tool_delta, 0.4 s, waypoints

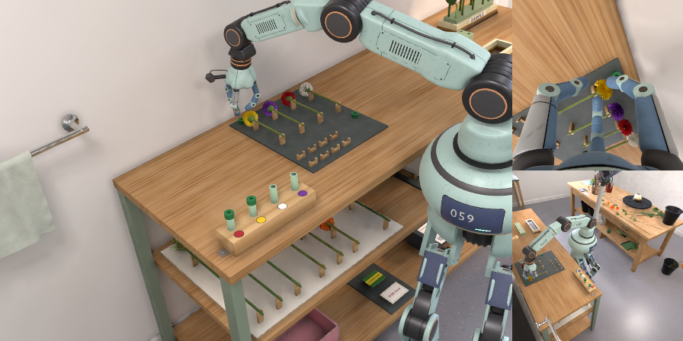R -139 906 1581, -13 99 10, 30 -6 95, 31, tips 0 -24 147, 20 12 147, -21 11 146. Base. Camera 1001, -6 59 81, 100 10 0

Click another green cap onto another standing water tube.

R514548542499504494499t500500500i500500500m501500500 B500500500
